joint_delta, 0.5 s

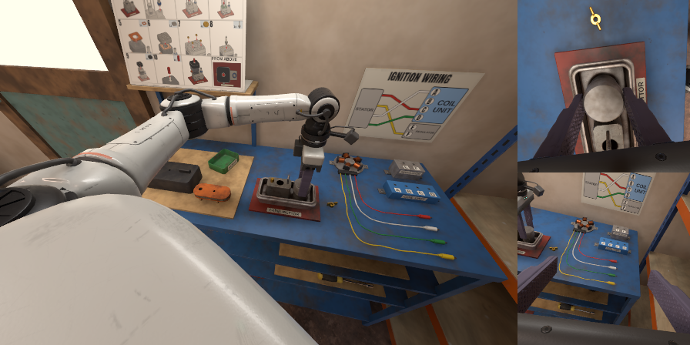R joints 23 64 34 141 -83 89 16, 382 -254 358, 73 47 -50, 57 -82 5, 128. L joints 83 39 -81 88 -96 94 -9, 515 214 80, 0 0 -100, -84 -54 0, 54. Torso joints 374. Base. Head 42 43. Camera 132 56 499, 54 49 -68, 67 -74 0

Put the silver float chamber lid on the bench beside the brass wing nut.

R489487507506493505495500 L524455504493515522432490 T505 B500500500
